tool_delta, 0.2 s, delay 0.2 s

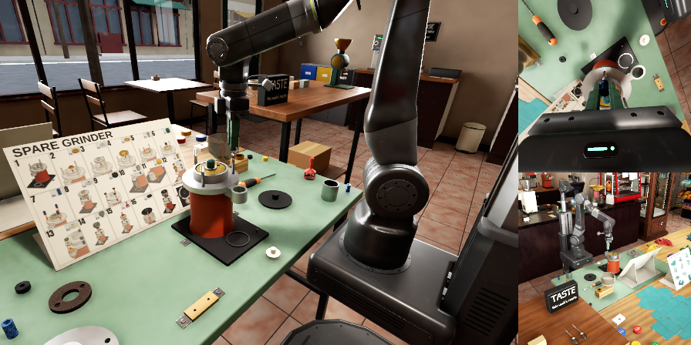R -56 249 707, 0 100 0, 35 0 -94, 15. Base. Camera 515, 2 43 90, 100 -5 0

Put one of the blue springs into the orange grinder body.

R500501511500500500485 B500500500
